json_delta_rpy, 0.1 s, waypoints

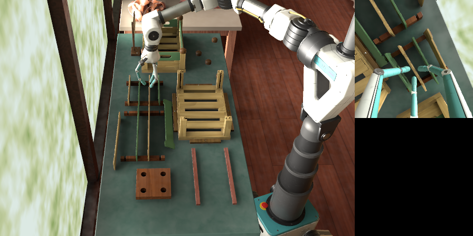R 506 -598 74, 7 -3 -100, 19 -98 4, 26, tips 0 -19 199, 17 10 200, -17 10 199. Base. Camera 949 829 1328, -27 -65 -71, -93 36 2

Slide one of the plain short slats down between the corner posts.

{"arm": {"position": {"x": -1.6, "y": -0.1, "z": -13.1}, "rotation": {"roll": 0.4, "pitch": 0.0, "yaw": 0.9}, "grip": 0.16, "index": {"index_x": 0.8, "index_y": 0.2, "index_z": -0.3}, "middle": {"middle_x": 0.3, "middle_y": -0.1, "middle_z": -0.1}}, "base": {"forward": 0.1, "left": -0.8, "turn_left": 0.0}}
